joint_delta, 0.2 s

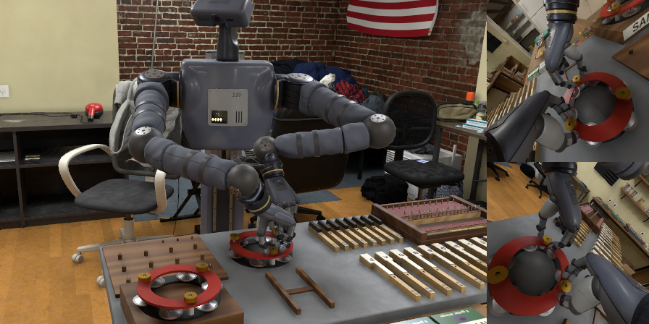R joints 72 3 -81 55 105 -72 -72, 531 93 48, 0 0 -100, -45 89 0, 27, tips 14 26 124, 24 67 125, 6 68 125, -10 41 60, -22 39 55. L joints 77 35 -105 131 35 -99 120, 414 118 48, 0 -1 -100, -94 -35 1, 28, tips 16 -25 125, 24 -68 125, 6 -68 125, -10 -40 61, -22 -40 55. Torso joints 673. Base. Camera 1655 -99 584, -96 9 -27, 9 100 3

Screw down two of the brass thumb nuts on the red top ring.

R512444506400522405352501t500501500i500499500m500500500r500500502l500500501 L491452520467562413616500t499500500i500500500m501499500r500500502l501501504 T498 B500500500
